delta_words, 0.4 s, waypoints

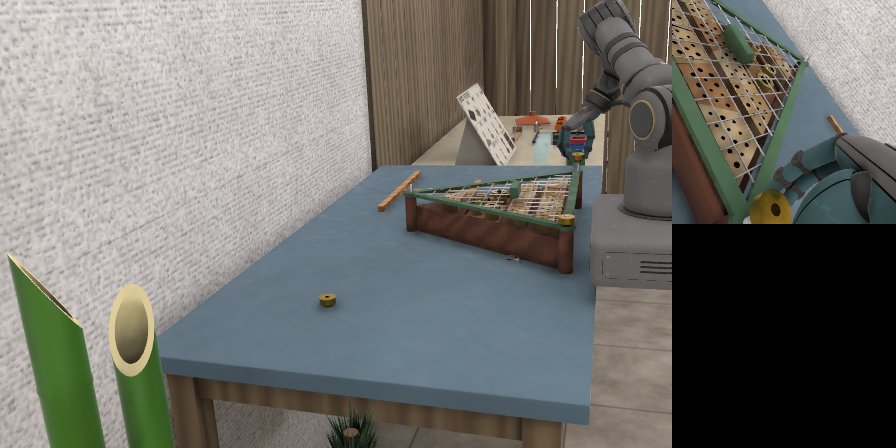R 540 363 1642, 2 100 -2, -100 2 1, 21, tips 13 21 104, 21 55 106, 6 55 105. Base. Camera 491, -2 28 96, 100 8 0

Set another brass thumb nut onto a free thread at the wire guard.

R left 1 down 12 close 15t503521493i497486496m500492497
